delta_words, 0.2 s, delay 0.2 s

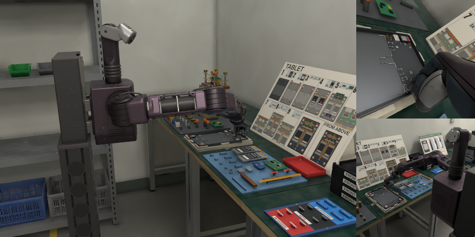R 246 539 1492, -10 99 9, 53 -2 85, 0, tips 18 37 68, 15 37 104, 5 36 63, -8 34 55, -19 33 51. Base. Camera 565, -1 28 96, 100 2 0

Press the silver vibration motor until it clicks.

R left 3 up 10 away 7 tipnear 1 tipleft 1t500500500i499507502m500500500r500501501l500499500 B500500500
